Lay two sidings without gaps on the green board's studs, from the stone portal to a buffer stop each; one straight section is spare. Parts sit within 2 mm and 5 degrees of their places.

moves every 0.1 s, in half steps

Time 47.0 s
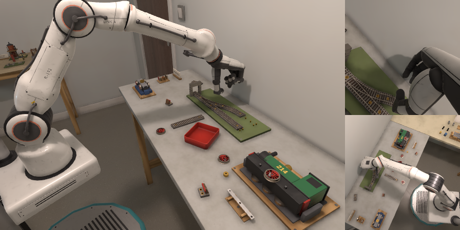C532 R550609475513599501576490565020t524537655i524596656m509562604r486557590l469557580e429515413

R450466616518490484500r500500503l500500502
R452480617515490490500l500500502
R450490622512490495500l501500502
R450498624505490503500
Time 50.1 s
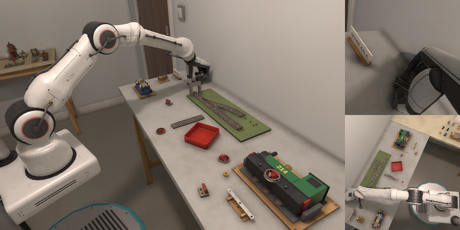C532 R523631545500600506562495578014t525541655i524591656m509562605r486557593l469555584e434538444

Ri501495500
Rt500502500i501495500
Rt500503500i501495500
Rt500501499i500498499
Rt500502498i500497498m500500498r500500498l501500498
Rt500505498i500495498m500500496r500500497l501501497
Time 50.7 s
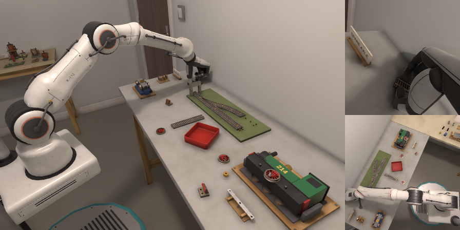C532 R523631545500600506562495578011t524542655i525587657m509562605r486557593l470555584e434538444

Ri501495498r500500496l501501497
R499496499t501506498i501494498m500500496r500501496l500501497
R500482497t501507498m500500497
R502462493i501493497m500500497r500501497l500500498
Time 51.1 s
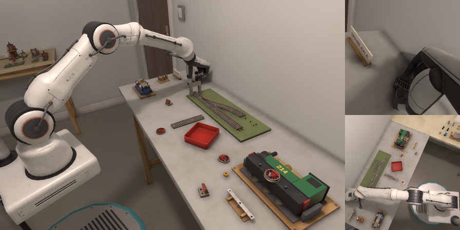C532 R522630545500600506562495578011t525542655i525587657m509562599r486558588l470557580e434537444

R512432474500502500500
R522414449500506500500t500509497i501492497m500501498r500501498l501500498
R533418417500510500500t501510496i502491496m500501498r500501498
R542434393500514500500
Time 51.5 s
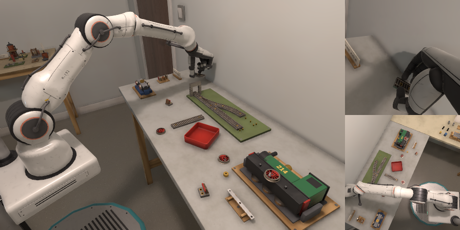C532 R527615534501600506565494576011t524543655i525587657m509563597r486559586l470557578e432529437

R548454383499516501500t501511496i502489495m500500498r499500498l500501498
R551470377499516501500
R553484373499516501500t501512495m500500498r500501498
R553490373499516501500t501513495i502488495m500500498
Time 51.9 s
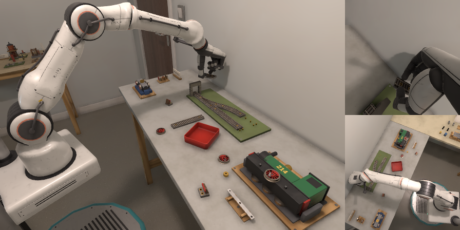C532 R538608509502600507574494567011t525543655i525587657m509563595r486559584l469558576e431521425

R553496373499518501500
R550504373499518501500t501514494i502487493m500500498r500501498l500501499
R552510374497516500500
R552516374497516500500t501515494i503485493m500501498l500501498
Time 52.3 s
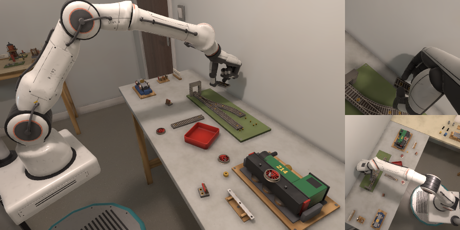C532 R549609481502600507582495557011t525543655i525587657m509563592r486560582l469559575e433518415

R552522374499518499500
R549528377499518499500t501516493i503485492m500501498r499501498
R547534384497516500500
R542538393497514500500
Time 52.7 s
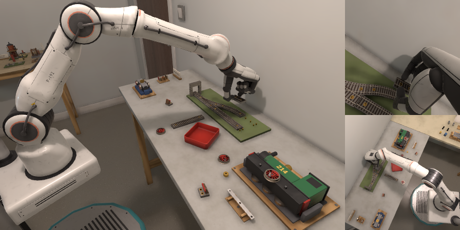C532 R561615455502600506589495546011t524543655i525587657m509564590r485561581l469559573e437520407

R533540417499510499500
R524540439499508499500t502517493i503484492m500500499r500500499l501500499
R512534465499506499500
R502524485
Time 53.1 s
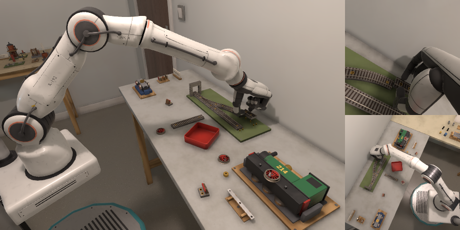C532 R567623441503600506591495540011t525543655i526587657m509564589r486561580l469559573e442524403

R499510496
hold
hold
hold
hold
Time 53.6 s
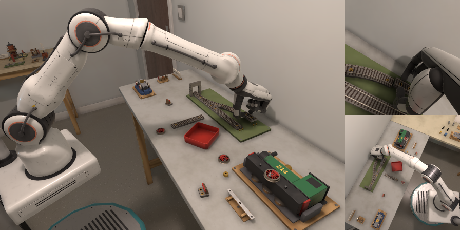C532 R567625440503600505591495540011t525543656i526587657m509564589r486561580l469559573e442524403

hold
R497496503
R496496504
hold
R497498500
hold
R499498499
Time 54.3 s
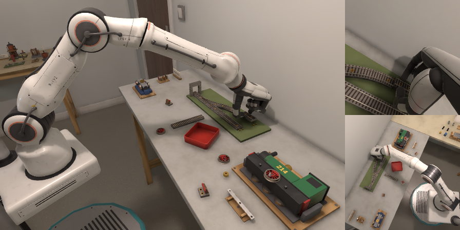C532 R567625440503600505591495540011t525543656i526587657m509564589r486561580l469559573e442524403

R500500497
R500502497
R500504497
R499506499
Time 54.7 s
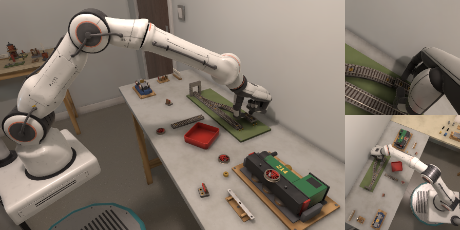C532 R567626440503600505591495540011t525543656i526587657m509564589r486561580l469559573e443524403

R497508500
R497508500
R497508500
R497512500
R497516500
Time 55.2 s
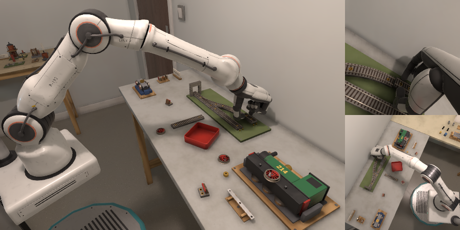C532 R567627440504600505591494540011t525542655i526587657m509564589r486561580l469559573e443525403

R497498500
hold
hold
hold
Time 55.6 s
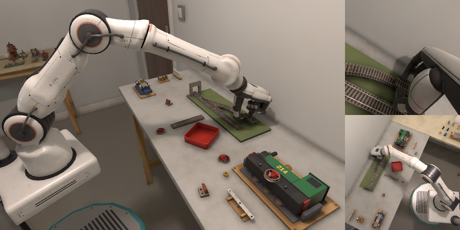C532 R567627440503600505591495540011t525542655i526587657m509564589r486561580l469559573e443525403

hold
hold
hold
R496496498
R496498498
